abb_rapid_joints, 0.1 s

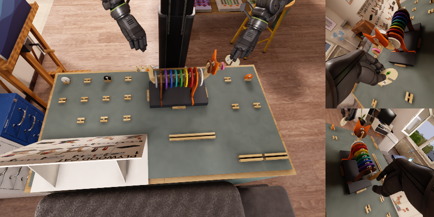R joints 102 61 -125 125 56 -30 39, 444 -153 246, 1 7 -100, 73 69 5, 6, tips 12 26 104, 13 53 105, 5 37 62, -8 34 56, -18 32 50. L joints 78 72 -109 126 42 -36 42, 423 212 193, 1 0 -100, -83 56 -1, 1, tips 13 -32 104, 20 -46 106, 5 -46 105, -8 -36 47, -18 -34 43. Torso joints 911. Base. Camera 931 -64 710, -46 0 -89, -3 100 1
T_ROB_R: MoveAbsJ [101.9,61.0,-125.5,125.4,55.9,-30.0,38.9], vmax, fine, tool0;
T_ROB_R: g_MoveTo 6.4;
T_ROB_R: Set_thumb [12.2,25.7,104.3];
T_ROB_R: Set_index [13.1,52.7,105.4];
T_ROB_R: Set_middle [5.5,36.7,62.2];
T_ROB_R: Set_ring [-8.0,33.5,55.6];
T_ROB_R: Set_little [-17.8,32.3,49.8];
T_ROB_L: MoveAbsJ [77.7,71.9,-108.6,126.3,41.7,-36.4,41.7], vmax, fine, tool0;
T_ROB_L: g_MoveTo 1.4;
T_ROB_L: Set_thumb [12.6,-32.3,104.1];
T_ROB_L: Set_index [19.9,-46.2,105.7];
T_ROB_L: Set_middle [4.8,-46.3,105.2];
T_ROB_L: Set_ring [-8.1,-35.5,47.3];
T_ROB_L: Set_little [-18.3,-34.5,42.6];
Set_torso [911.2];
Set_base [0.0,0.0,0.0];

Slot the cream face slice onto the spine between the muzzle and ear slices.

T_ROB_R: MoveAbsJ [91.9,70.8,-121.6,126.1,41.4,-31.9,47.4], vmax, fine, tool0;
T_ROB_R: g_MoveTo 6.6;
T_ROB_R: Set_thumb [12.3,26.0,104.3];
T_ROB_R: Set_index [12.8,52.1,105.4];
T_ROB_R: Set_middle [5.5,36.8,62.0];
T_ROB_R: Set_ring [-8.1,33.6,55.7];
T_ROB_R: Set_little [-17.3,33.1,50.3];
T_ROB_L: MoveAbsJ [86.1,70.8,-110.8,124.7,61.9,-34.5,19.8], vmax, fine, tool0;
T_ROB_L: g_MoveTo 0.0;
T_ROB_L: Set_thumb [14.3,-45.6,99.1];
T_ROB_L: Set_index [19.0,-39.6,102.8];
T_ROB_L: Set_middle [4.5,-40.1,102.2];
T_ROB_L: Set_ring [-8.3,-34.8,48.1];
T_ROB_L: Set_little [-18.0,-34.5,42.5];
Set_base [-0.2,0.1,0.0];
